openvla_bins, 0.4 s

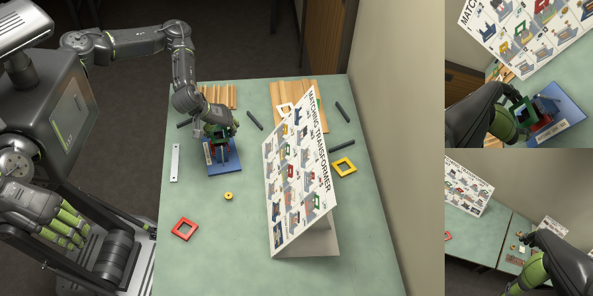R -306 144 864, 6 64 77, 98 11 -17, 96, tips 15 -12 123, 21 106 124, 4 106 125, -13 107 122, -28 104 102. L -9 -46 1513, -6 46 88, -98 13 -13, 57, tips 15 -10 125, 23 -83 126, 7 -82 126, -10 -41 60, -21 -41 54. Base. Camera 1234, -6 -64 -77

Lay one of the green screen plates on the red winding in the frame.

128 128 128 128 128 128 255 128 128 128 128 128 128 128 128 128 128 128 128 128 128 128 129 134 134 128 129 129 113 127 127 128 129 127 128 128 128 128 128 128 128 128 128 128 128 128 128
